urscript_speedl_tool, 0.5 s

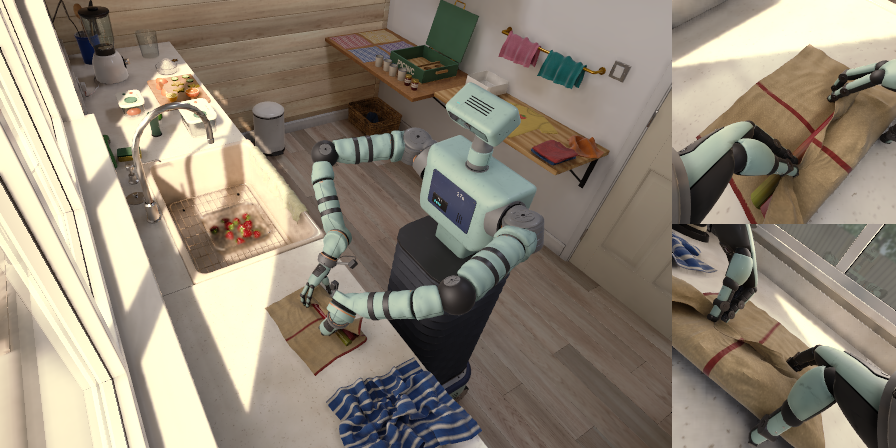R 7 1138 900, 10 98 -19, -80 -4 -60, 80, tips 12 -7 104, 18 85 105, 4 86 105. L 63 1121 788, 38 74 55, 72 -61 33, 0, tips 13 -36 106, 19 -44 106, 3 -40 105. Base. Camera 2063, 4 67 74, 100 -6 0

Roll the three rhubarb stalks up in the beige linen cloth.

speedl(in_tool([0.000, -0.001, 0.000, 0.00, 0.00, 0.00]), a=5) # right
rq_move(3) # right
set_thumb([0.000, 0.000, 0.000]) # right
set_index([0.000, 0.000, 0.000]) # right
set_middle([0.000, 0.000, 0.000]) # right
speedl(in_tool([0.000, 0.000, 0.000, 0.00, 0.00, 0.00]), a=5) # left
rq_move(157) # left
set_thumb([-0.002, 0.069, 0.006]) # left
set_index([0.002, -0.057, 0.006]) # left
set_middle([-0.001, -0.050, 0.004]) # left
set_base([0.000, 0.000, 0.000])
